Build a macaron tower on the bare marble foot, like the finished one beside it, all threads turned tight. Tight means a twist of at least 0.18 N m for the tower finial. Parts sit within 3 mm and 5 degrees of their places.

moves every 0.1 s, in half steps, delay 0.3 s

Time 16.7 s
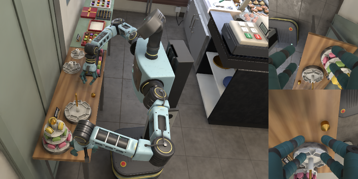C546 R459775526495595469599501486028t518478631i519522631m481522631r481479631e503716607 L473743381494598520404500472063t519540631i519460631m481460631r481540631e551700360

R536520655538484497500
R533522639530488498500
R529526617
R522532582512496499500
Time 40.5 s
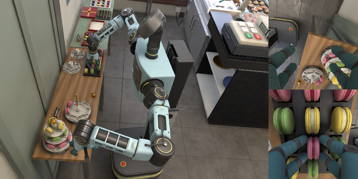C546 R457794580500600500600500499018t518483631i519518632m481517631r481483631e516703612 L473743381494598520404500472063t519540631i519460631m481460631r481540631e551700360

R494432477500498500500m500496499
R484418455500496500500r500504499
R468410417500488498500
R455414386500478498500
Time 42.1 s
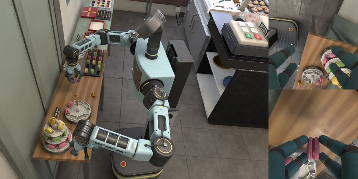C546 R434769509501600500576499565017t518484631i519517631m481517631r481483631e473726573 L473743381494598520404500472063t519540631i519460631m481460631r481540631e552700360

R477516328498446504500
R491520331498448504500
R514524347498456504500
R536528368498468504500
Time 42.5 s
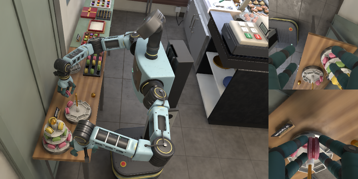C546 R429771481502600501552498586017t518484631i519517631m481517631r481483631e466724546 L473743381494598520404500472063t519540631i519460631m481460631r481540631e552700360

R559530408498480502500
R572532446498488502500
R565532489
R549528518
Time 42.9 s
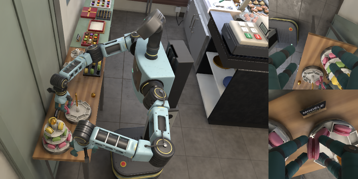C546 R433775457501600501533498595017t518484631i519517631m481517631r481483631e469722525 L473743381494598520404500472063t519540631i519460631m481460631r481540631e552700360

R528520524498500500500
R515510517
hold
hold
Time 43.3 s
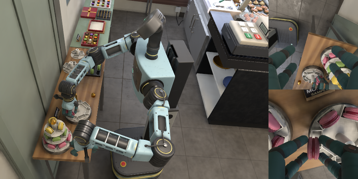C546 R441780457500600501530499595017t518484631i519517631m481517631r481483631e469726528 L473743381494598520404500472063t519540631i519460631m481460631r481540631e551700360

hold
hold
hold
hold
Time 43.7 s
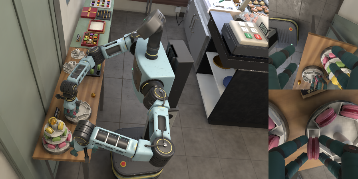C546 R442781457500600500530499595017t518484631i519517631m481517631r481483631e469727529 L473743381494598520404500472063t519540631i519460631m481460631r481540631e552700360

R502498504
R502498506
hold
hold
R502498502
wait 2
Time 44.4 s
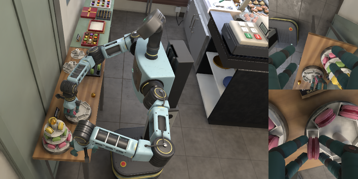C546 R442780458500600500530499595017t518484631i519517631m481517631r481483631e469727530 L473743381494598520404500472063t519540631i519460631m481460631r481540631e552700360

R500512502
R498524500
R498534502
R500532502
R500528502
R502520502
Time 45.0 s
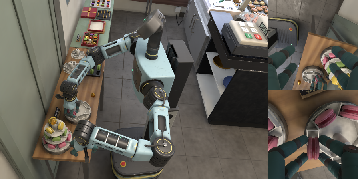C546 R442783458500600501530499595017t518484631i519517631m481517631r481483631e469728529 L473743381494598520404500472063t519540631i519460631m481460631r481540631e552700360

R502512502
hold
hold
hold
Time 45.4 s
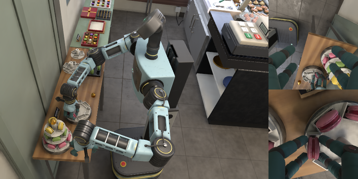C546 R441787458500600501530499595017t518484631i519517631m481517631r481483631e470729529 L473743381494598520404500472063t519540631i519460631m481460631r481540631e552700360

Rt500502499i500497499m500497499r500503499
R502496502t500501500i500499500m500499500r500501500
Rt500499500i500501500m500501500r500499500
R500490502t500497500i500503500m500503500r500497500
R500474500t500497500
